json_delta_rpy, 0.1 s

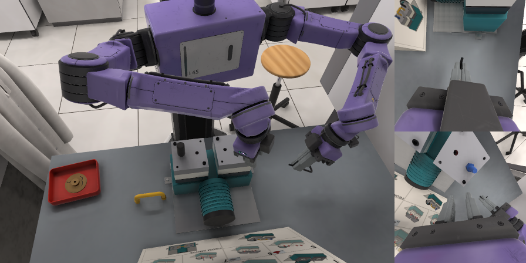R 480 -7 213, 0 21 -98, -67 73 16, 28. L 492 149 102, 1 -49 -87, -95 26 -15, 4. Base. Camera 770 -243 807, -56 17 -81, 30 95 -1

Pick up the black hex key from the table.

{"right": {"position": {"x": 4.0, "y": 9.4, "z": -0.4}, "rotation": {"roll": 0.8, "pitch": -3.4, "yaw": 11.0}}, "left": {"position": {"x": -3.1, "y": -0.5, "z": 8.7}, "rotation": {"roll": -3.6, "pitch": -6.0, "yaw": -7.0}, "grip": 0.00}}
